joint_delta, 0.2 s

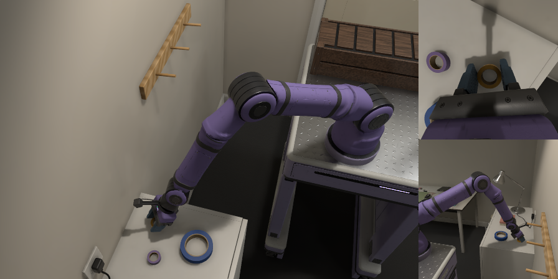R joints 55 60 1 91 29 -3 -30, 669 -692 839, 29 -43 -85, -82 -58 2, 44. Camera 1195 -327 2064, -60 -18 -78, -27 96 -1

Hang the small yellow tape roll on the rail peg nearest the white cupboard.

R482453473518505534510490
